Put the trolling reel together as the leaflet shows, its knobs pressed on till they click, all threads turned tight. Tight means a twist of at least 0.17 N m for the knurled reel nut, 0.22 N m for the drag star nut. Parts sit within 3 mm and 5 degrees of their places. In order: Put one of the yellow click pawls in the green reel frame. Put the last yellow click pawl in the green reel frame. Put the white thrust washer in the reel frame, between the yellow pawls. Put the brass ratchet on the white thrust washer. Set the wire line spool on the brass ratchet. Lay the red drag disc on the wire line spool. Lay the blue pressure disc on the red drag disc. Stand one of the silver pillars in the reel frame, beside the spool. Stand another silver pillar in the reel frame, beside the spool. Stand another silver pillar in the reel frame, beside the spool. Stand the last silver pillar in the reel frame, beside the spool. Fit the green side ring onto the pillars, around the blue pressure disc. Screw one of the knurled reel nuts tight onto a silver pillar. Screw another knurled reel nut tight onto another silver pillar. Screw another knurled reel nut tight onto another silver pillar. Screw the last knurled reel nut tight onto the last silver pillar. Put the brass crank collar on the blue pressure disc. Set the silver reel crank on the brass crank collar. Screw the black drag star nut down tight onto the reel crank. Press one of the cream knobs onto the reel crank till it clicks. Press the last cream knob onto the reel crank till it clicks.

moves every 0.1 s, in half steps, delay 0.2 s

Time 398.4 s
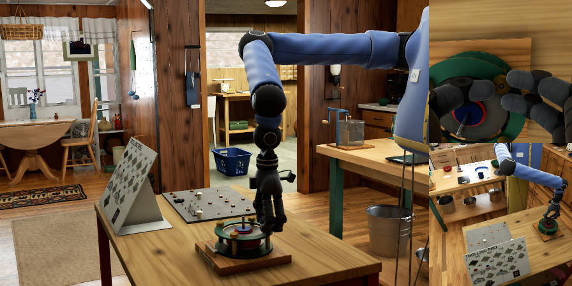C509 R532612574500600504507504400009t500482658i515516660m485512659e536486671

hold
Rm500499500
hold
R505500496500504500500t500509495i500494497m500496499e498494494
R505500496500508500500t500513492i500491495m500493497e500488494
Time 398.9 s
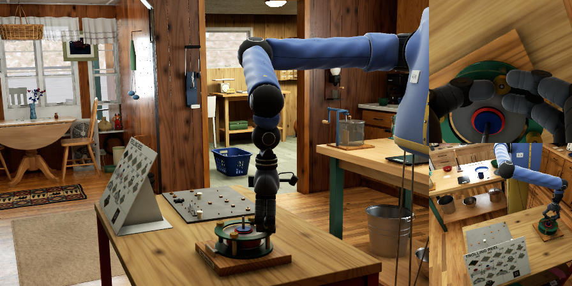C509 R533612574500600504481504402009t500482658i515516660m485513658e535488672

R505500496500530500500e501484491
R505500496500564500500t500514492i500489495m500492497
R505500496500586500500e498528511
R505500496499596498500
R505500496499600498500
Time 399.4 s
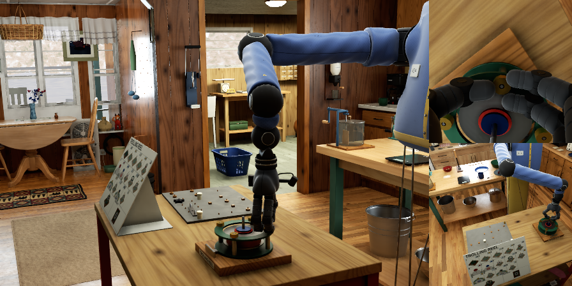C509 R533612574502600504453504412009t500482658i515516660m485513659e535487672

R503500497500602500500e498542518
R503500497502586499500
R503500497500552500500e499506503
R503502497500524500500
Rt500514492i500489493m500489495
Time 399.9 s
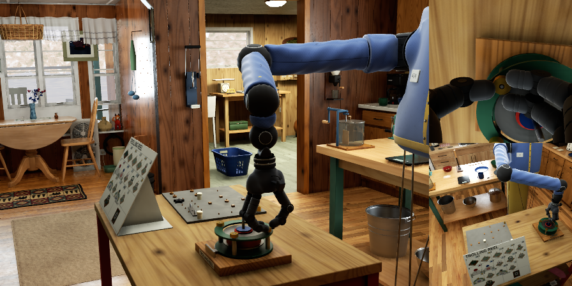C509 R533611574504600501404504472009t500483658i515515661m485514659e535494676

hold
R501502497
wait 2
Rt500513493i500491494m500490496
Rt500507496i500496496m500496498
Rt500499499i500503498m500503500
Rt500495501i500506499m500506501
Rt500495501i500507500m500506502
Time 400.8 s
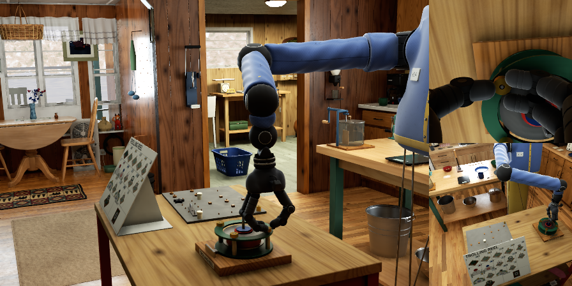C509 R533611574504600501403504476010t500483658i515515661m485515659e535493676

Rt500495502m500507502
Rt500498500i500502500m500502500
hold
Rt500501500i500499500
Rm500499500
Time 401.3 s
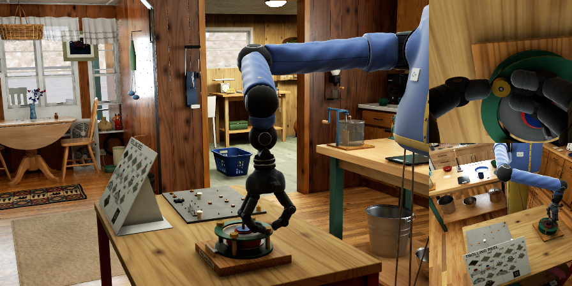C509 R533612574504600501403504477021t500477659i515521660m485521660e535494676

hold
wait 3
R503498497
hold
hold
hold
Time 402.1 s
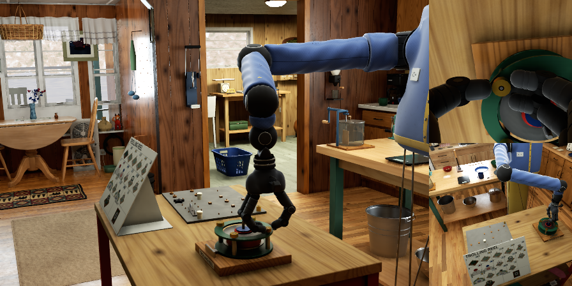C509 R533612574504600501403504478020t500478659i515520660m485520660e535494676

R502472506e498456501
R503452520500496500500e497430516
R504462558499488503500e497450555
R506494598496480501500e496486598
R503510618496476501500e500496620
R503514623496474501500e504498620
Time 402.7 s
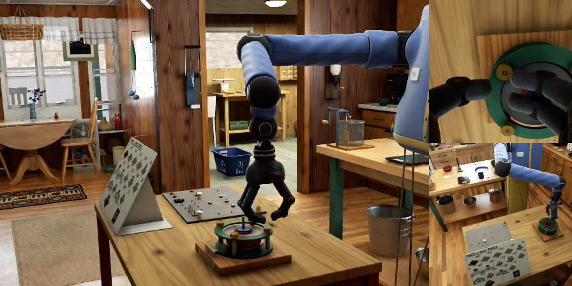C509 R534606582503600501404503472020t500478659i515520660m485520660e535483687

R505518622499474503500e510504620
R503508618497474503500e517494620
R509518621499474503500e522506622
R504510620499476503500
R503514616499476503500e533516622
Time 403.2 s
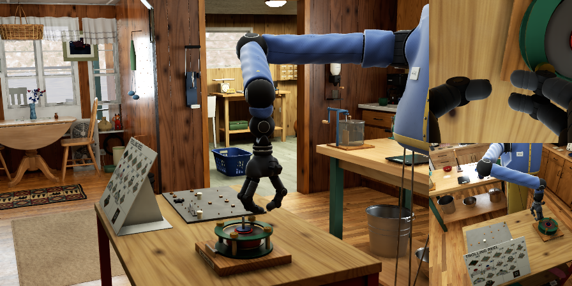C509 R534611615501600498413499450020t500478659i515520660m485520660e538482720

R504516614499476503500
R504514614499476503500
R505514618500476504500e550506612
R506514619500476504500e557502613
R507514621500476504500e563500613
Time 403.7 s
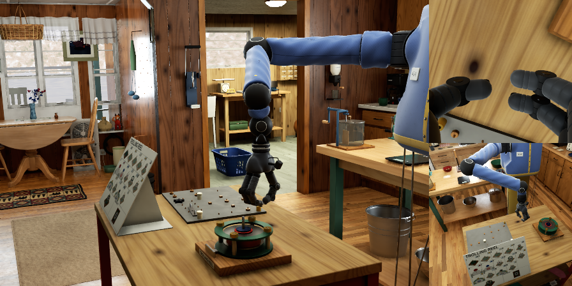C509 R535615646499600495427496432020t500478659i515520660m485520660e549485751

R503512618500476504500e569502611
R503512612500476504500e569502600
R504518586499482503500
R501518555501490502500
R503518525
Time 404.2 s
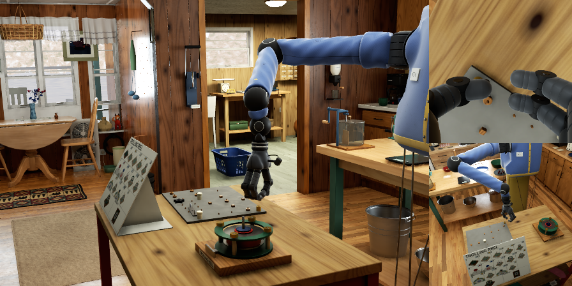C509 R536619677496600493444492417020t500478659i515520660m485520660e566485778

R502506506501498502500
hold
R504496499500500500500
hold
R502498499e503510503
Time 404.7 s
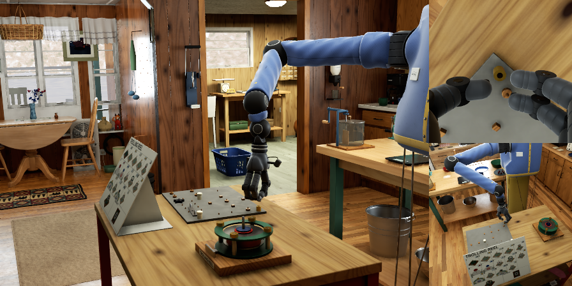C509 R536622682495600493447492416020t500478659i515520660m485520660e568486781

R504514499
R507534497
R505540496
R506544498
R502526499
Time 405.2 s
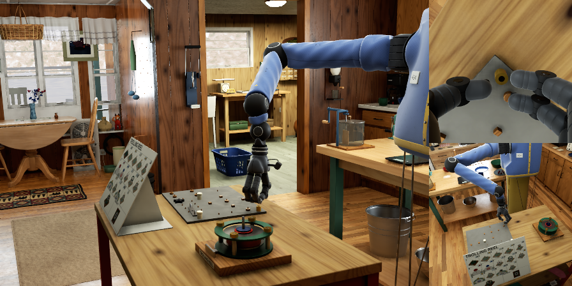C509 R537627682496600493447492416020t500478659i515520660m485520660e568491780

hold
R502498499
Rt500504500i500495500m500495500
hold
Rt500504500i500495500m500495500
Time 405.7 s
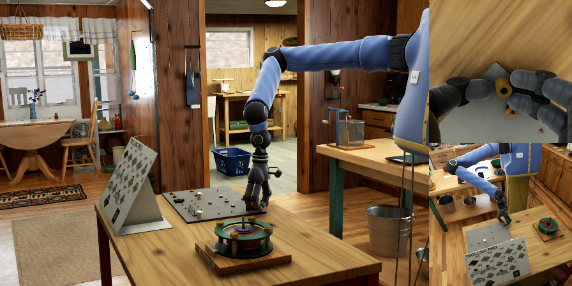C509 R537632682496600493447492416019t500479659i515520660m485520660e567493779

Rt500504500i500495500m500495500
Ri500495500m500495500
Rt500498500i500499500m500495500
Ri500501500m500495500
Rm500495500
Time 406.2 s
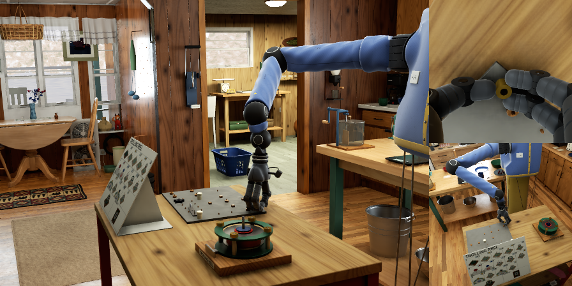C509 R537632682496600493447492416007t500484659i515513661m485513660e567493779

Rt500502499i500498499m500500499
Rt500504499i500496499m500499499
Rt500506498i500495498m500499498
Rt500504499i500497499
Ri500496499m500497499
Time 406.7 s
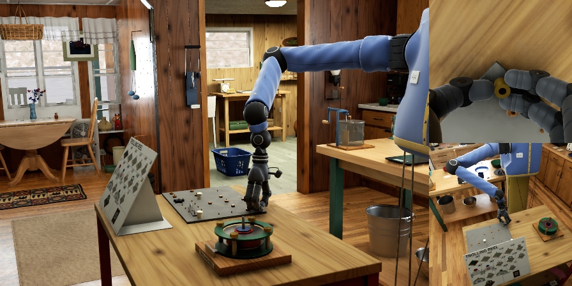C509 R537632682496600493447492416006t500483658i515513660m485510660e567493779

Rm500498499
Ri500496498
hold
hold
R503480497
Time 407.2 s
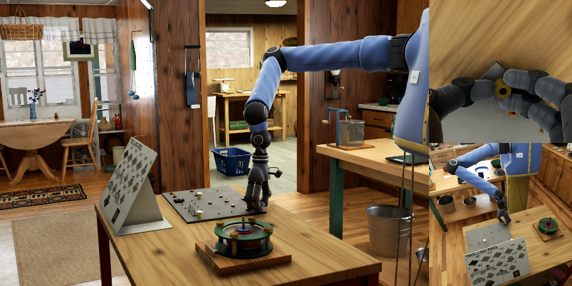C509 R537632682496600493447492416005t500484658i515513660m485509660e567493779

R501464491
R494460460e479480473
R489466425e452482441
R483466396e440488418
R479466386e437490406
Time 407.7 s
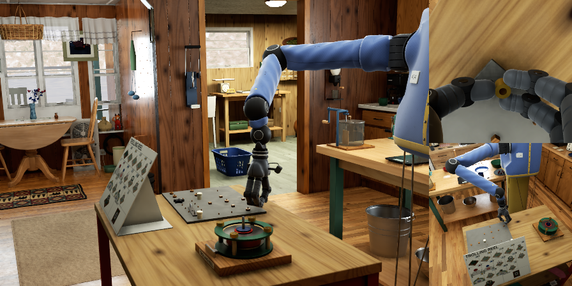C509 R536626677496600493447491416005t500484659i515512660m485509659e563489774

R480466382e439490399
R481464381e445488399
R481464381e451488397
R481464381e456488399
R480462382e461490395
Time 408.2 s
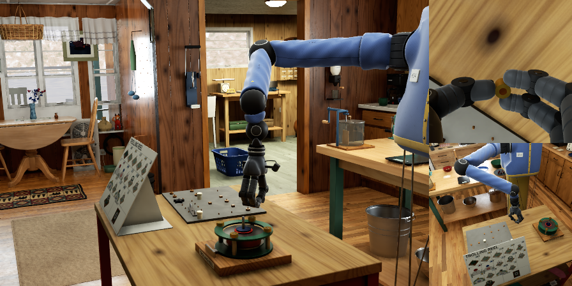C509 R530618647496600493447492416005t500484659i515512660m485509659e547486747

R479464380e465492394
R481468381e470492396
R480462382e475488392
R481466381e479492392
R480466382e484492395
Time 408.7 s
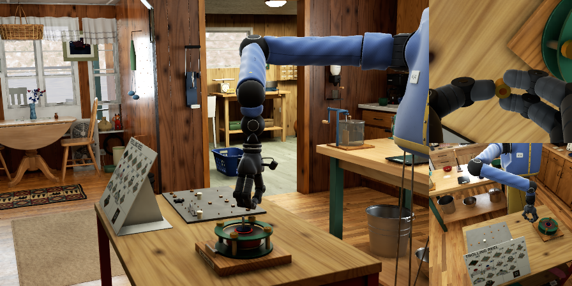C509 R523609616496600494447492416005t500484659i515512660m485509659e538482718

R481466385t500504498m500499500e489494395
R482470394e494496402
R487484419e497502422
R494502449e499508451
R498504477m500498498e499508481
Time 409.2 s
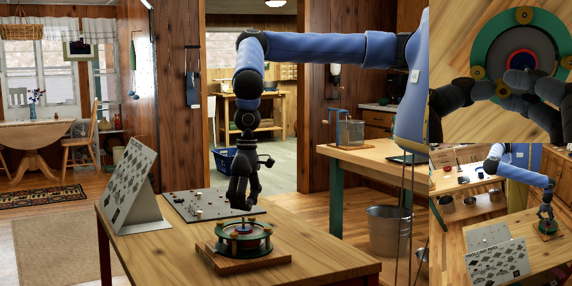C509 R517601586496600494447492416005t500484658i515512660m485510660e535479692

Rm500498499e500510494
R502496499
hold
R503498497500500500500
hold
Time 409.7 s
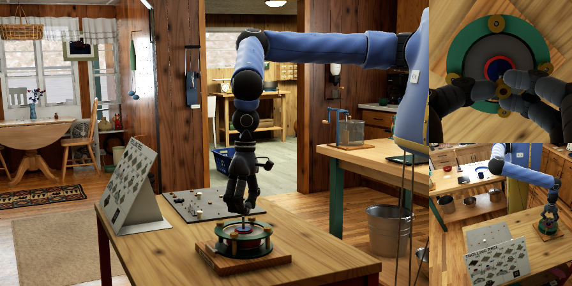C509 R517602582495600493447492416004t500484658i515512660m485510660e535480689

R502500499
R501502497499500498500
R501504497
R501504497
R501502497
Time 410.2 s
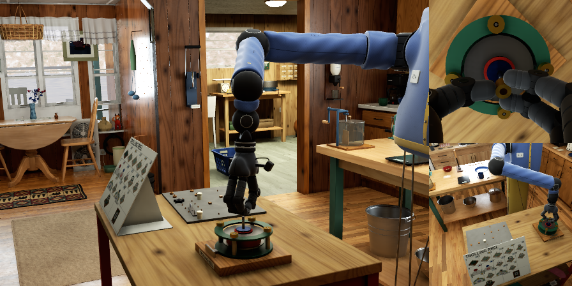C509 R517603582496600493447492416004t500484658i515512660m485510660e535481689

R501502497
hold
R502502499
R502502499
R504506499
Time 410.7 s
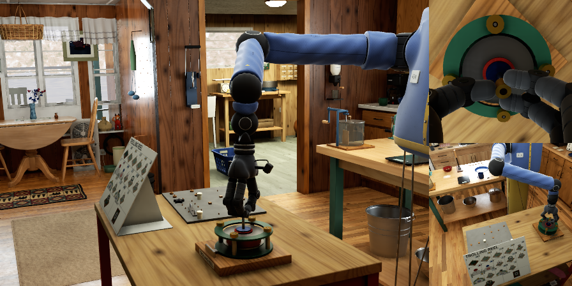C509 R516604581496600493447492416004t500484658i515512660m485510660e535482689

R504504499
hold
hold
R502512499
R501526497
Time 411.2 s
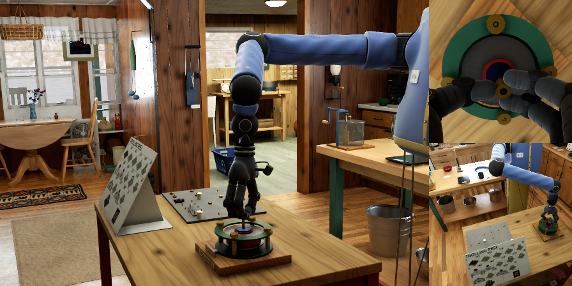C509 R517605582496600493447492416004t500484658i515512660m485510660e535483689

R501532497
R502526499
R504514499
hold
R503498497
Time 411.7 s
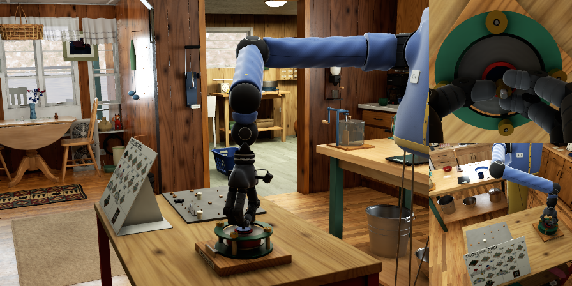C509 R516612582497600493447492416004t500484658i515512660m485510660e534487688

hold
hold
Rt500501499i500499499m500501499
Rt500497500i500504500m500507500
Rt500494501i500508500m500510500
Rt500494501i500508500m500510501
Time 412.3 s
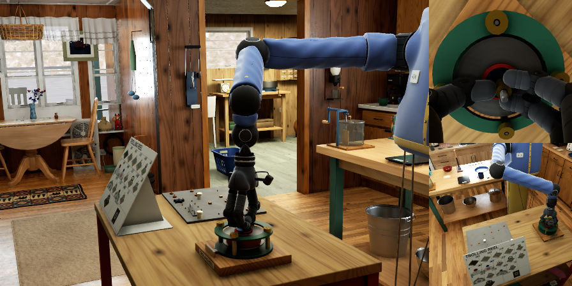C509 R517612582496600493447492416006t500484658i515513660m485511659e534487688

Rt500496500
Ri500502500m500502500
hold
R502492499
R503468501
R499444509500502500500m500501500
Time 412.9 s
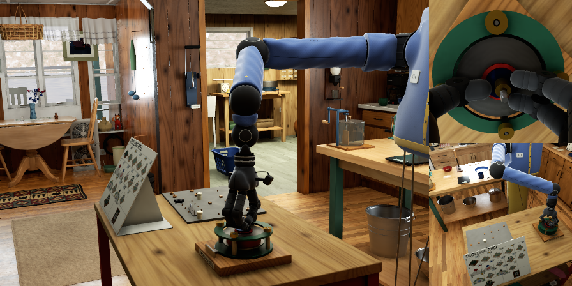C509 R517612581496600493447492416020t500478658i515521660m485520660e534487688

R484448542499510498500
R466470581501518497500e503484571
R456496606503524497500e505494583
R454510611503526497500e507508583
R453518614503526497500e510516584
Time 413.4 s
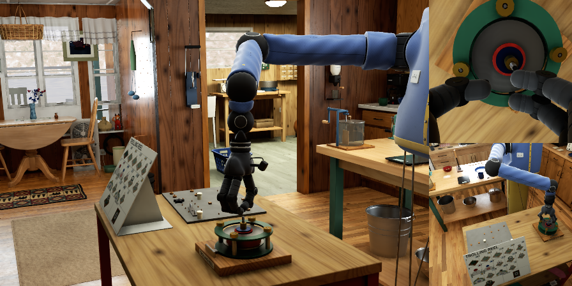C509 R512603593497600493439493421021t500478658i515521660m485521660e535482702

R453518614503526497500e512514585
R454520613503526497500e514516578
R453516614502524499500e517514575
R453518615502524499500e519514574
R453518615504526499500e519520568
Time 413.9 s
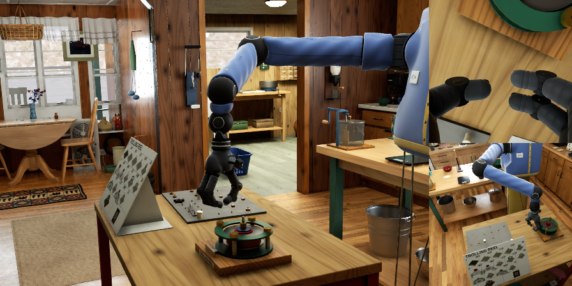C509 R499608624499600496422496437021t500478658i515521660m485521660e539485725

R453516614504526499500e519514561
R454522613504526499500e518514555
R453518614502526499500e521514552
R453518614502526499500e520518548
R454516611504526499500e515518541
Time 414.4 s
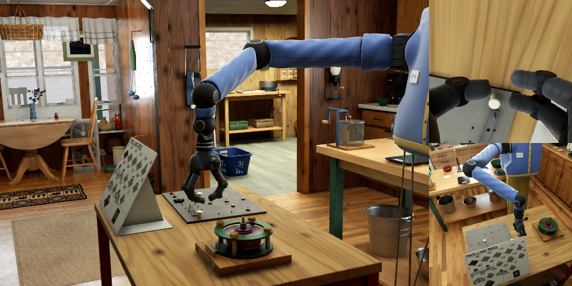C509 R486614655499600498409499458021t500478658i515521660m485521660e545487742

R457512603504524500500e512510532
R471524577503516501500
R481522546503510501500
R494516519
R499502503
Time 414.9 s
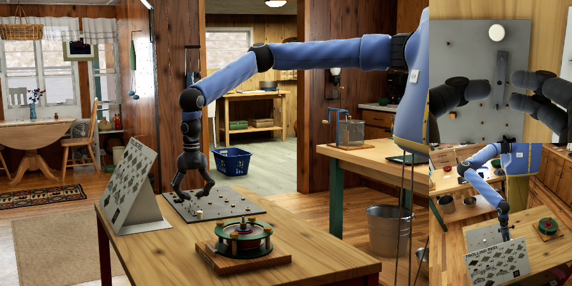C509 R475619681500600499403500476021t500478658i515521660m485521660e548491750

hold
hold
hold
hold
R501496497
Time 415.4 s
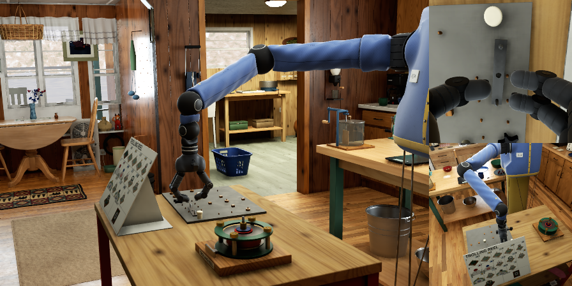C509 R474621683500600500403500477021t500478658i515521660m485521660e549492750

hold
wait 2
R506520498
R506544500500502500500
R506554500
R504546500
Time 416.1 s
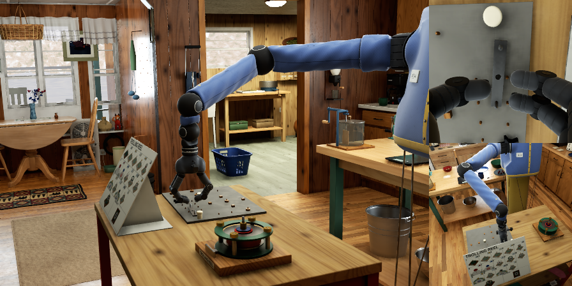C509 R475626683500600500403500477021t500478658i515521660m485521660e548495750

R504526499
hold
Rt500504500i500496500m500496500
Rt500505500
Ri500495500m500495500
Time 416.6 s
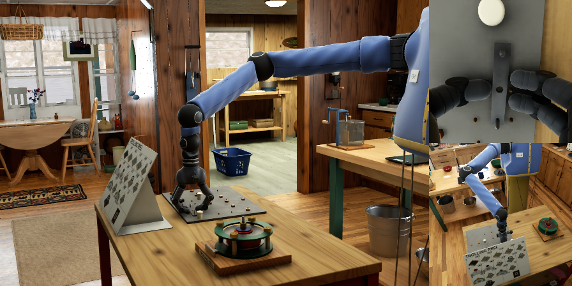C509 R475632683500600500403500478019t500478658i515520660m485521660e548499749

Rt500503500i500495500m500496500
Rt500498500i500501500m500496500
R502498499t500500499i500499499m500500499
Rt500502498i500498498m500499499
Rt500503499i500497499
hold
